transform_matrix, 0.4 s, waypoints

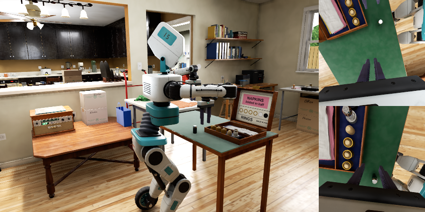R 361 -77 107, 0 -1 -100, -98 -20 0, 54. L 398 183 238, 0 0 -100, -100 0 0, 16. Base. Camera -496 -1417 578, 34 92 -21, 94 -35 -2
right matrix: 0.198 -0.980 -0.001 0.361 -0.980 -0.198 -0.008 -0.077 0.008 0.002 -1.000 0.107; gripper: 0.054
left matrix: -0.002 -1.000 0.002 0.398 -1.000 0.002 0.003 0.183 -0.003 -0.002 -1.000 0.238; gripper: 0.016
base: 0.000 0.000 0.000

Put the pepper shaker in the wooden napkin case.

right matrix: 0.197 -0.980 0.000 0.327 -0.980 -0.197 -0.004 -0.020 0.003 0.001 -1.000 0.099
left matrix: -0.001 -1.000 0.003 0.398 -1.000 0.001 0.002 0.183 -0.002 -0.003 -1.000 0.238
